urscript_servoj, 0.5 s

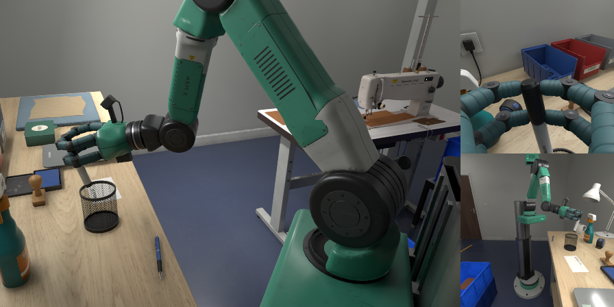R joints 16 37 129 145 66 -81, 651 -33 222, 93 28 -23, 29 -96 -1, 14, tips 18 -21 130, 18 9 130, -18 14 129, -18 -15 130. Torso joints 889. Camera 90 517 572, 29 -85 -44, -93 -35 5
servoj([0.2832, 0.6544, 2.2577, 2.5221, 1.1504, -1.4203])
rq_move(226)
set_thumb([0.018, -0.021, 0.130])
set_index([0.018, 0.009, 0.130])
set_middle([-0.018, 0.014, 0.129])
set_ring([-0.018, -0.015, 0.130])
set_torso([0.889])

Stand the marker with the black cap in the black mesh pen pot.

servoj([0.2938, 0.6593, 2.2667, 2.5316, 1.1808, -1.4449])
rq_move(254)
set_thumb([0.018, -0.013, 0.127])
set_index([0.018, -0.003, 0.122])
set_middle([-0.018, 0.005, 0.125])
set_ring([-0.018, -0.004, 0.124])
